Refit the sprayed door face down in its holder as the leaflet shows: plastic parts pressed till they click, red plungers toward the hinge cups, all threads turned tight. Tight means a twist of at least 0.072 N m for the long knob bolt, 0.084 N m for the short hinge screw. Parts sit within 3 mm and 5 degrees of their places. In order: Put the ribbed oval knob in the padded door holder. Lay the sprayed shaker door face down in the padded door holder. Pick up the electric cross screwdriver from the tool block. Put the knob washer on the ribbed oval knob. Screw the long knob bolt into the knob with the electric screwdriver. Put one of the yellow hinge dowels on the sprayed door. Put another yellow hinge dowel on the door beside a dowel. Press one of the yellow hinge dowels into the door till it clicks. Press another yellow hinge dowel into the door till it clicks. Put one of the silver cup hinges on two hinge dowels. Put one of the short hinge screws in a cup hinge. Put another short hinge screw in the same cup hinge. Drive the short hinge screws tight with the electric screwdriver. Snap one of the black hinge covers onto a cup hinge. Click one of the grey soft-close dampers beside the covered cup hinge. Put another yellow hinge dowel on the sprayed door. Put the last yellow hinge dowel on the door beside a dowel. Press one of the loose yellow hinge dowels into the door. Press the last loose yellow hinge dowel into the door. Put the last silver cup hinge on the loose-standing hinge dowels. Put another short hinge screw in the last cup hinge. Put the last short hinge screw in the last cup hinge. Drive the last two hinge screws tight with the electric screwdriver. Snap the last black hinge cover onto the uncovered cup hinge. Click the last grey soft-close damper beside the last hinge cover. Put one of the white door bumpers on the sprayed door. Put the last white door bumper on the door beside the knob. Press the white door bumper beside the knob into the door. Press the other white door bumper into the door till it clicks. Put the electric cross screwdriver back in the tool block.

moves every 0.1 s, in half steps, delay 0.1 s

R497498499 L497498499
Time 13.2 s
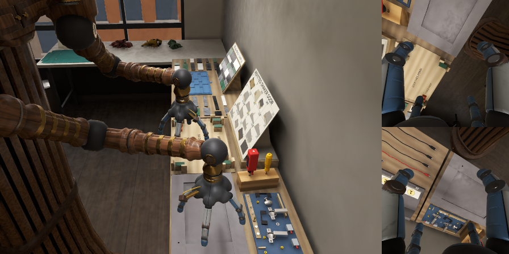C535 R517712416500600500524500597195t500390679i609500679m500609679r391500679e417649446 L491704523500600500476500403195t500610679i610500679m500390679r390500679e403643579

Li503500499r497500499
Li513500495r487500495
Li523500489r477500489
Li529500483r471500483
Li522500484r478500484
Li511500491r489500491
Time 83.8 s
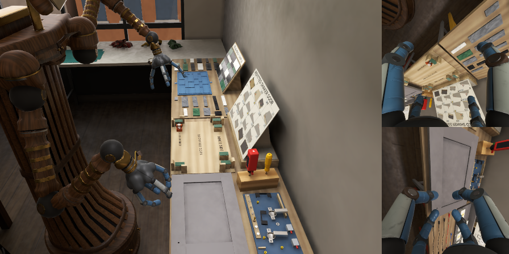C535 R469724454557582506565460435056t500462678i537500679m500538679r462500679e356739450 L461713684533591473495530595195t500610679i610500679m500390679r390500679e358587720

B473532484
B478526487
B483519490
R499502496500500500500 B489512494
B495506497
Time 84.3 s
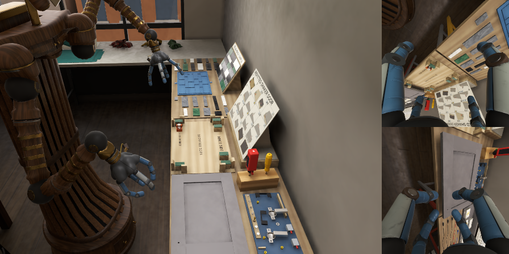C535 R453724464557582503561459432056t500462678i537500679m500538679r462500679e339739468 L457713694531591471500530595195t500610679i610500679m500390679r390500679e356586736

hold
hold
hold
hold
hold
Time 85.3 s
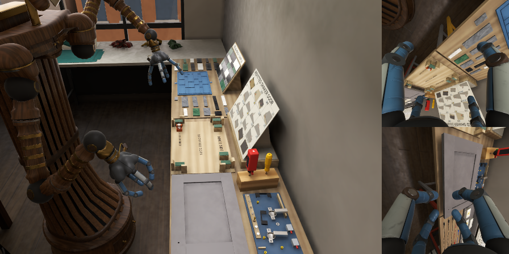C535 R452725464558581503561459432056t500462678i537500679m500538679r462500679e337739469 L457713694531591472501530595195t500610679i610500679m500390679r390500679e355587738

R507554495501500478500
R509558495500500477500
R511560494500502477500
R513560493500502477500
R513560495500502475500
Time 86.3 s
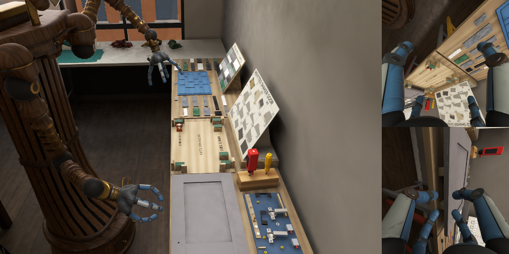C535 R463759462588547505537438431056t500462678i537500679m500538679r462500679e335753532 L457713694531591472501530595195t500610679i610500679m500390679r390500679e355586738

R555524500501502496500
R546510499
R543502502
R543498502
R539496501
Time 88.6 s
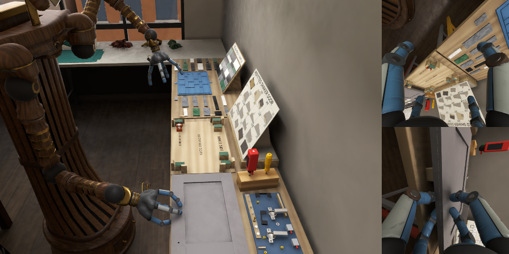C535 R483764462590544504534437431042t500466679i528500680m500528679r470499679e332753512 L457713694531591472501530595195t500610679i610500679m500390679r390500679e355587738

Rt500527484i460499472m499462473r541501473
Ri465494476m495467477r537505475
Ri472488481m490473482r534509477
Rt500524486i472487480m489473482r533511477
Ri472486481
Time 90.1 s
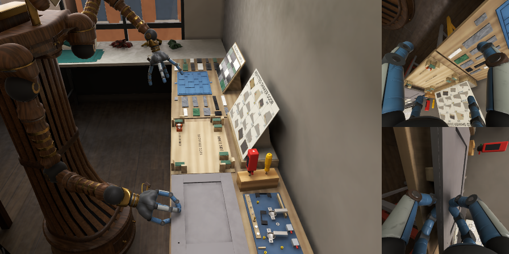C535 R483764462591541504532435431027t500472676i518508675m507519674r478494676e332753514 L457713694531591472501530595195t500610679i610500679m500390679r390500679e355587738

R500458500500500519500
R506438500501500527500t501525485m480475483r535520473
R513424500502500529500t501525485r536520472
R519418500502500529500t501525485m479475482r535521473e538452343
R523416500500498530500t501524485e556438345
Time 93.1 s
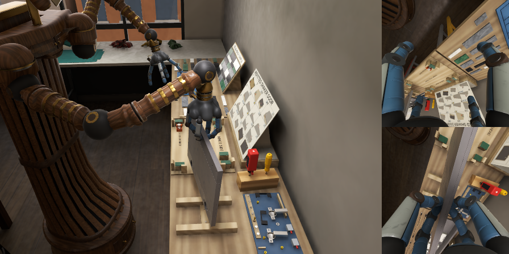C535 R512682491500600499596499471016t500481674i515509675m503517675r486490674e417647461 L458713694531591472501530595195t500610679i610500679m500390679r390500679e354587738

R474490541503466501500i468491477m496470478r528510479e495470493
R478492541503466501500e499472498
R485492541501466502500e505464509
R494488542500466500500e510460516
R496490542502466499500t500519488m499469478r529513479e510466516 Le509506501
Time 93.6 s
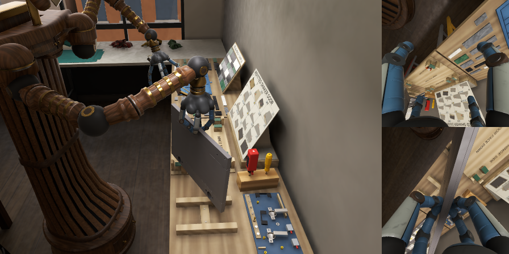C535 R506682503500600499600500504016t500481674i514509674m502516675r486488674e416640458 L458713694531591472501530595195t500610679i610500679m500390679r390500679e355586738

R496490542502466499500e510466518
R496488542502466499500i471489479m501469478e514466523
R494488542500466500500e516478526
R494488542500464500500i470489478m501469477r530515478e516490528
R494488544502466499500e519494529
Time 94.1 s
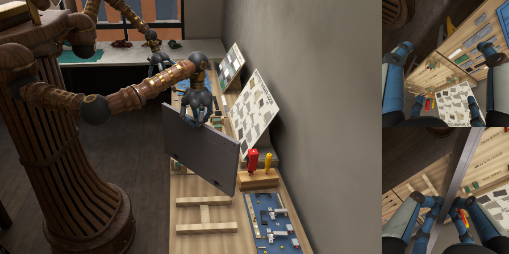C535 R506683515500600500593500535016t500481675i514510675m501516675r486488674e418632462 L458713694531591472501530595195t500610679i610500679m500390679r390500679e354587738

R496488544500466500500e517500530
R496488544500466500500e520500533
R494490542500468500500i469488478m502469477r530516478e517498530
R494490542500466500500e518498532
R494488544500466500500e516498533
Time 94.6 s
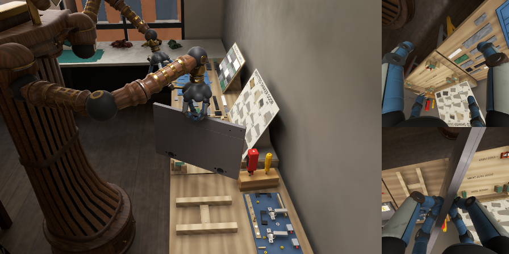C535 R506682528500600500577500564016t500481675i514510675m502516675r487488674e422632468 L458713694531591472501530595195t500610679i610500679m500390679r390500679e355586738

R496486544500466500500t499520487i469487477m503468477r530517478e516494535
R494488544500466500500e517494536
R496488542500468500500e514494533
R496490542500468500500e514498533
R496488542499466498500e514498533
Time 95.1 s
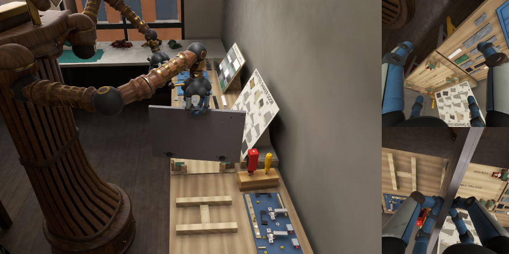C535 R505683541500600500552500585016t500481675i514510675m502516675r487488674e425632476 L458713694531591472501530595195t500610679i610500679m500390679r390500679e354587738

R494490544499466498500t499520487i468486476m503467476r530518477e515496537
R494488544500466500500e513494538
R494486544500466500500e514496540
R494488542499466498500e513500536
R494488542499466498500e513498538
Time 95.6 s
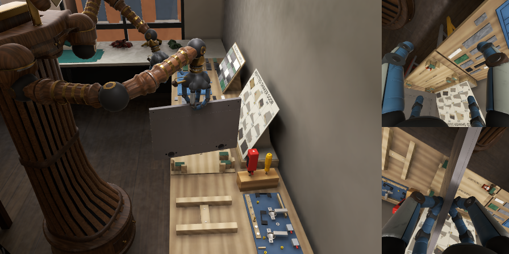C535 R505682553500600500522500597016t500481675i515509675m502516676r487488674e429632484 L458713694531591472501530595195t500610679i610500679m500390679r390500679e354587738

R496488542500466500500e512494540
R496490544500466500500e510496541
R496488544499468498500t499520487i467485476m504467475r530519477e510494541
R494488544499468498500e510496541
R494488542500466500500e508496540
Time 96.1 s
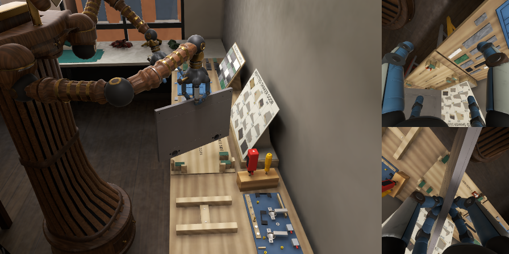C535 R505683565500600500490500599016t500481675i515509676m503516676r487489674e432631492 L458713694531591472501530595195t500610679i610500679m500390679r390500679e354587738

R494488542500466500500e509496544
R496488542499466498500e510494545
R496488542499466498500e506496542
R494488542500466500500t499520487i466484474r530520477e508496548
R494488544502468499500e508496548
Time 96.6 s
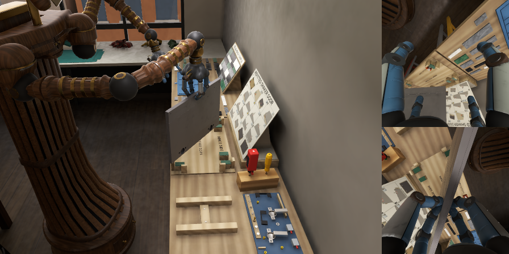C535 R505683577500600500458500591016t500481675i515509676m503516676r487489674e434631502 L458713694531591472501530595195t500610679i610500679m500390679r390500679e354586738

R494488544501468497500e504496543
R494488542499466498500e503496545
R499486539499470496500e504494547
R507490532501476491500e504494535
R515494520501482485500e502496518
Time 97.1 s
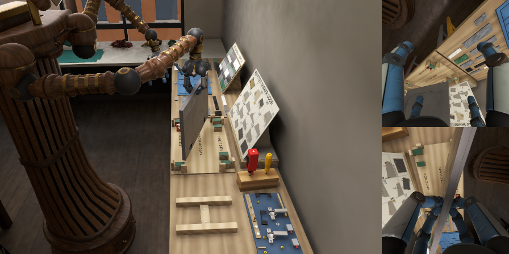C535 R505682590500600500432500574016t500481675i515509676m504517676r487489674e435630513 L458713694531591472501530595195t500610679i610500679m500390679r390500679e354586738

R526492508500490481500e499496509
R530492502501498478500e502498506
R534494501502500476500e502500499
R532494501501500474500e500502494
R530496500502502476500e500512494
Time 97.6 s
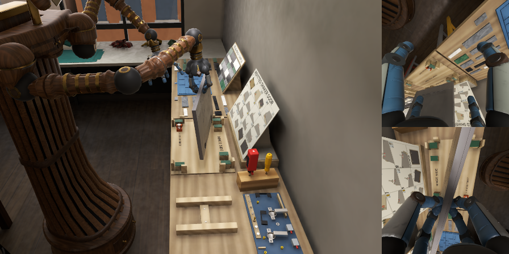C535 R514684593516599501427511567016t500481675i515509676m504517676r487490675e435630513 L458713694531591472501530595195t500610679i610500679m500390679r390500679e355586738

R527492499501502478500e499514496
R520490497500500481500e499504496
R512490498501500485500t499520486m504467475r530521476e502502499
R504488499e501500502
Re499500503
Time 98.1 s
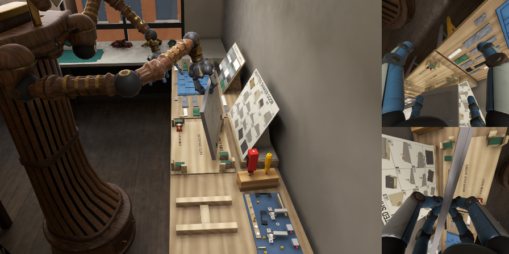C535 R522685594531595501430522567016t500481675i515509676m504517676r487490675e435633511 L458713694531591472501530595195t500610679i610500679m500390679r390500679e354586738

hold
hold
R495486498501500496500
hold
hold
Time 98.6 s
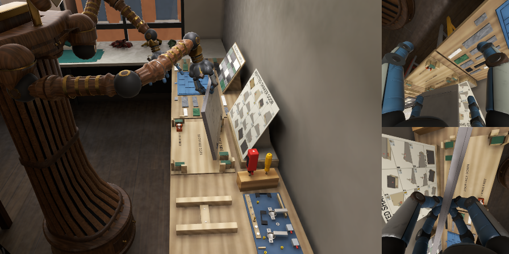C535 R522685594532595502430522568016t500481675i516509676m504517676r487490675e435633511 L458713694531591472501530595195t500610679i610500679m500390679r390500679e354586738

Rt499520487i465483474
hold
hold
hold
hold
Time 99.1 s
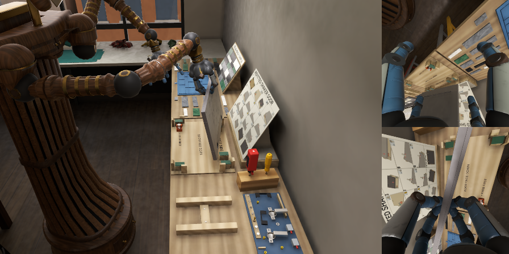C535 R522685594532595502430522568016t500481675i516509676m504517676r487490675e435633511 L458713694531591472501530595195t500610679i610500679m500390679r390500679e354587738

R495488498500500494500
hold
Rt499520486i465482473r530522476
hold
hold
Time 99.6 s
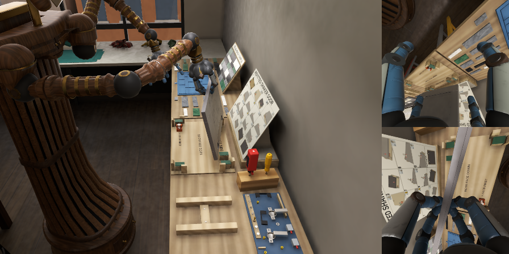C535 R523685594533594502430523568016t500481675i516509676m504517676r487490675e435633510 L458713694531591472501530595195t500610679i610500679m500390679r390500679e354587738

hold
hold
hold
hold
R499490498499496496500
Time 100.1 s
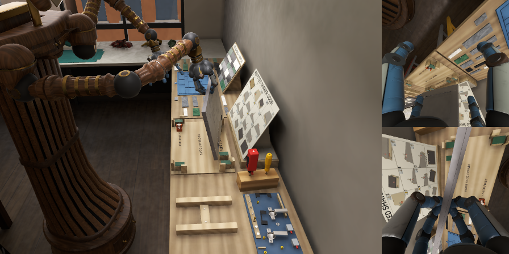C535 R523685594533595502430523568016t500481675i516509676m505517676r487490675e435633510 L458713694531591472501530595195t500610679i610500679m500390679r390500679e354587738

R506492498499490496500
R508494499499488496500
R508494499501490496500
R508492499501490496500
R508492497499490496500
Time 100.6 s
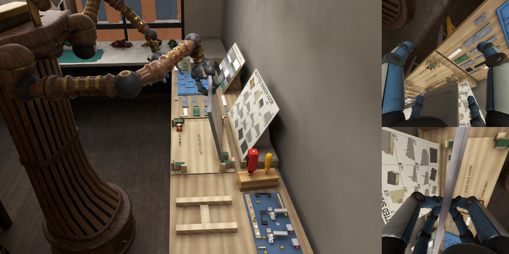C535 R525686594532595503425523562016t500481675i516509676m505517676r487490675e435634512 L458713694531591472501530595195t500610679i610500679m500390679r390500679e354587738

R506494498499490496500
R506496498499490496500
R508500499501490496500m502466475r530522477e503502514
R508504499501492496500e502504516 Le512502504
R504510499501494496500e504510511
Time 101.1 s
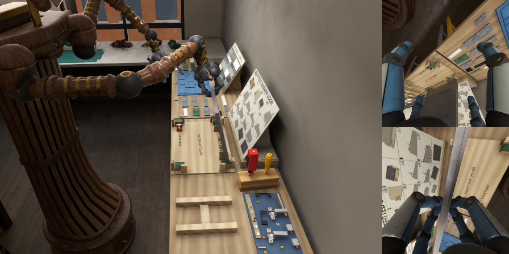C535 R529688594531595506419524554016t500481675i516509676m505517676r487490675e436635513 L458713694531591472501530596195t500610679i610500679m500390679r390500679e354587737

R500512500e501512510 Le515500505
R492516496500500494500e502516499
R484504497500500489500t500519487i465491474m495467475r530510476e500508489 Le512498504
R471506495502500487500e499512466
R461504497502500482500e497508456
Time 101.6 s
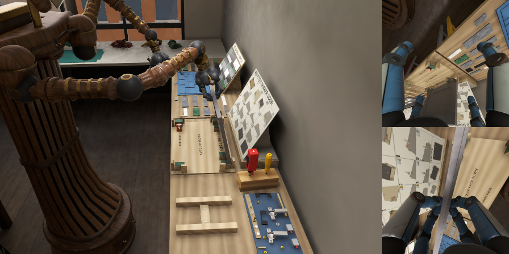C535 R529694594533594506418526552016t500481675i516509676m505517676r487490675e436638512 L457713694531591472501530595195t500610679i610500679m500390679r390500679e354587737

R453508493501502478500e493512450 Le508508504
R451510494503502478500e494510451
R451516494503500480500e493514456
R449520493503500480500e492516458
R442528493503500478500
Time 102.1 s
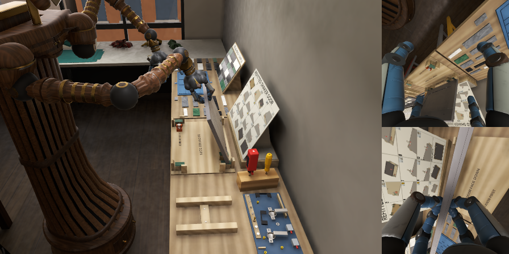C535 R519697594548587507424538552016t500481675i515510676m504517676r487489675e433640498 L457713694531591472501530595195t500610679i610500679m500390679r390500679e355586738

R435534491501502474500t500520487i466490475m498467475r530512476
R429544491501502474500
R429552491501502474500
R429558491503502473500
R431564490504502475500
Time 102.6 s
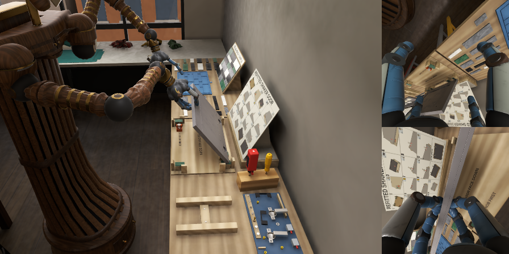C535 R501707593567574508434554552016t500481675i515510676m504517676r487489674e430648486 L457713694531591472501530595195t500610679i610500679m500390679r390500679e355586738

R436568493502500476500i466489475r529512477
R442572493500502477500e492556501
R449576493502502476500
R454576495502502476500t500518489m498466475r528512479
R460572495501502478500
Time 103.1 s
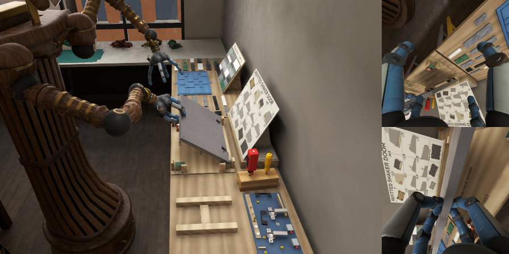C535 R485724592582556509448567553016t500482674i516510676m504518676r488490674e427663484 L457713694531591472501530595195t500610679i610500679m500390679r390500679e355586738

R467564497502500482500
R475560496501500485500i465488474m498465474
R480554497499502485500
R484550497500502487500t500516490i464488473m497464473r527512480
R491546499500500489500e495528515
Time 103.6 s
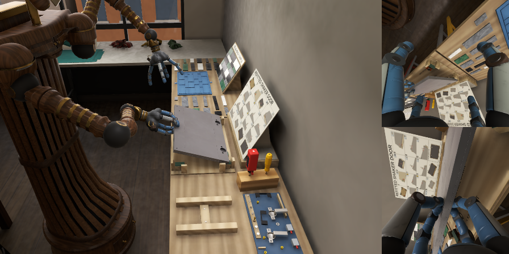C535 R478741592591540509462575554016t500483674i517511677m505518677r488491673e424679488 L457713694531591472501530595195t500610679i610500679m500390679r390500679e355586738

R497540497501500491500e496522514
R503532497500500494500
R512522498499502496500m498463472r527513481
R518514498499502498500
R520508497
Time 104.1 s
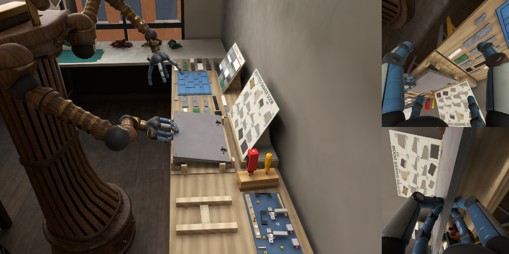C535 R478751592595531509469578554016t500483674i517511677m505518677r488490673e422686492 L457713694531591472501530595195t500610679i610500679m500390679r390500679e355586738

R523500500501500502500t500517489i463488472r525514482
R523498498i464489473m495465474r528510479
hold
hold
hold
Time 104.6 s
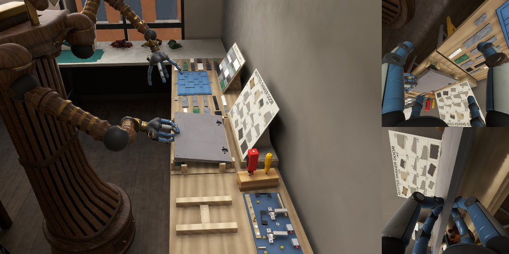C535 R479752592595530509470578555015t500484673i517511677m505519677r488490673e422686492 L457713694531591472501530595195t500610679i610500679m500390679r390500679e356586738

hold
hold
R512500498
R503502497
R501512497500500500500
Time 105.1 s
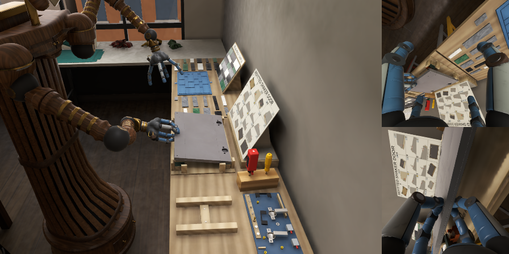C535 R479752592595530509470578555015t500483673i517511677m505518677r488490673e422686492 L457713694531591472501530595195t500610679i610500679m500390679r390500679e356586738

R499518498499500498500
R501518497
R502518499502500499500
R502518499502500499500
R502516499
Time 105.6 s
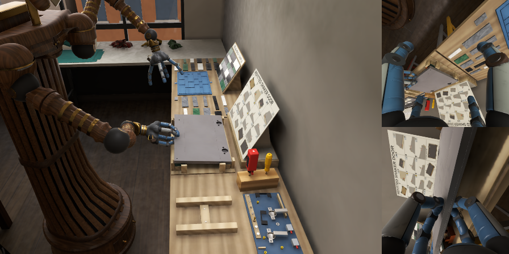C535 R478758592596528510472579555016t500484673i517511677m505519677r488490673e421690493 L457713694531591472501530595195t500610679i610500679m500390679r390500679e356586738

R502516499500502500500
R500518500
hold
Rm494464473
hold
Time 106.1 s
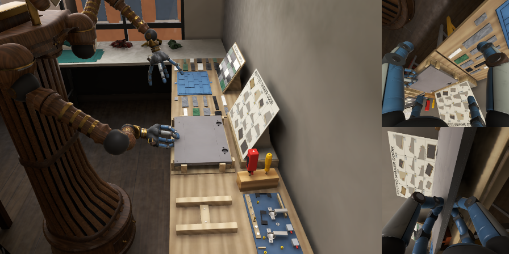C535 R478761591596525509474579555016t500484673i517511677m506519677r488490673e420693495 L458713694531591472501530595195t500610679i610500679m500390679r390500679e355586738

hold
R497498499501500508500t500508495i480495488m497480488r515504491 Lt500494500i494500500m500505499r506500500
R497498497t500500499i499500500m500499500r501500500 Lt500488500i489500500m500511499r511500500
R497496497t500499500i501500500m500501500r499500500 Lt500488500i489500500m500511500r511500500
R497496499t500499500i501499499m500501499r499500500 Lt500491500i489500500m500511500r511500500
R497498499499500503500t500499500i501499499m500501499r499499499 Lt500495500i489500500m500512500r511500500
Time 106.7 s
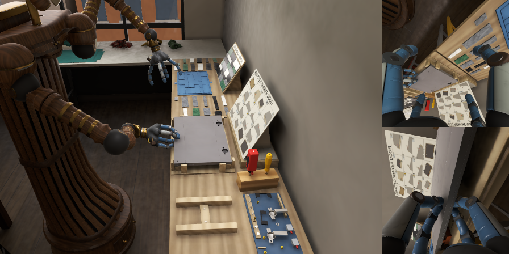C535 R478761591596528509472579555021t500481674i520512678m506522679r486490674e420692494 L457713694531591472501530595175t500597679i598500679m500402679r402500679e355586738

R493498498t500498500i501499499m500501499r498499499 Lt500496500i489500500m500511500r511500500
R475498496t500489502i513495500m497511500r487503502e501498502 Lt500495500i489500500m500511500r511500500
R456498494t500487504i516494500m495514500r484504504e498504501 Lt500493500i489500500m500512500r511500500
R441498495i516493500m495511500r485508504e494512502 Lt500492500i489500500m500512500r511500500
R435500495t500495502i508491501m497504501 Lt500491500i489500500m500512500r511500500
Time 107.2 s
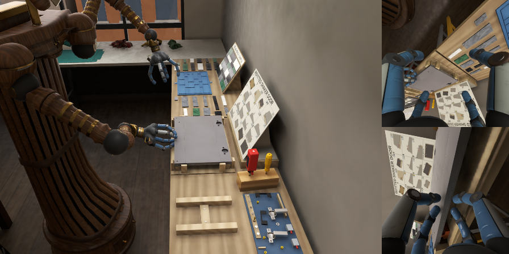C535 R472761591595529509471579555044t500469677i533507678m502533678r473493676e420692493 L457713694531591472501530595147t500587679i580500679m500421679r420500679e355586738

R434494493i500494501r495505502 Lt500491500i488500500m500512500r512500500
R437488488t500498501i497497501 L498498494t500491500i488500500m500512500r512500500
R442470474e481514471 L499500479501494504500t500491500i488500500m500512500r512500500e520498497
R448452459i498500500e473514446 L499502460501488510500t500491500i488500500m500512500r512500500e540490492
R456442441505506502500 L499504437503482514500t500489500i488500500m500512500r512500500e562484484
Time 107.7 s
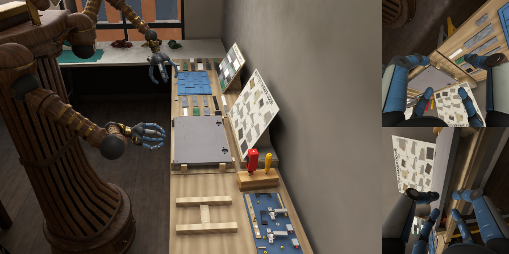C535 R455756587595529509471579554050t500465679i536500679m500535679r466500679e416696490 L458714691530591473497530595114t500572679i562500679m500439679r438500679e357585737

R467442429509512507500 L502506421503476516500t500488500i488500500m500512500r513500500e577488484
R483458428510518511500 L503508412504472518500t500488500i494500500m500506500r506500500e584500485
R497474431514522514500 L501508411505472520500t500488500i495500500m500504500r505500500e586520491
R506482432517526517500 L500508409505472520500i499500500m500501500r501500500e587542501
R508484432517526517500 L502508408507470519500t500498499i493500498m500507498r507500498e592564508
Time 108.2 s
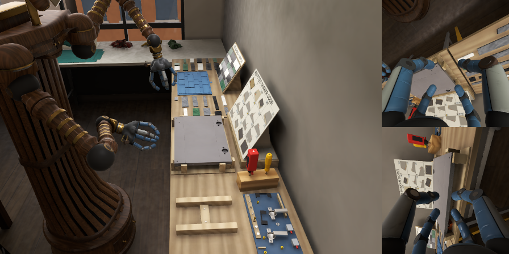C535 R450746568592539499471569566050t500465679i535500679m500535679r466500679e409694472 L458716669520596482470524592083t500553679i549500679m500451679r451500679e376584733

R506486432517526517500 L501510406508468516500t500498500i499500500m500501500r501500500e601582505
R506486432517526519500 L502510404508468516500t500498500i499500500m500501500r501500500e608594498
R508486432517526519500 L502508404508470516500t500495499i496500499m500504499r504500499e612596486
R507486430517526517500 L502510408510470516500t500497500i501500500m500498500r499500500e617566459
R507486430517526517500 L500510415509472514500
